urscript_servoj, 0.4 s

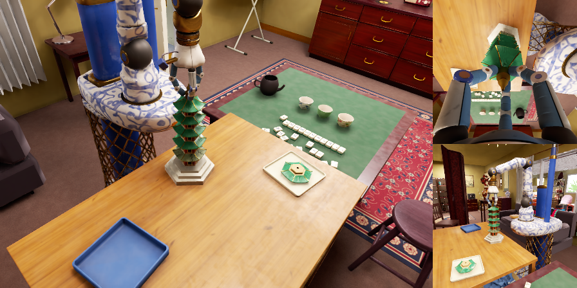R joints -1 -5 -9 117 -1 68 -158, 380 -46 321, 0 0 -100, -87 49 0, 23, tips 0 -23 146, 15 8 146, -15 12 147. Torso joints 582. Base. Camera 930 -557 757, -49 59 -64, 73 68 5
servoj([-0.0147, -0.0810, -0.1513, 2.0385, -0.0109, 1.1819, -2.7649])
rq_move(214)
set_thumb([0.000, -0.023, 0.146])
set_index([0.015, 0.008, 0.146])
set_middle([-0.015, 0.012, 0.147])
set_torso([0.582])
set_base([0.000, 0.000, 0.0000])

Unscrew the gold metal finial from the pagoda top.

servoj([0.0205, -0.0725, -0.1164, 2.0288, -0.0068, 1.1835, -1.9634])
rq_move(205)
set_thumb([0.000, -0.024, 0.146])
set_index([0.017, 0.009, 0.145])
set_middle([-0.019, 0.012, 0.145])
set_base([0.000, 0.000, 0.0001])
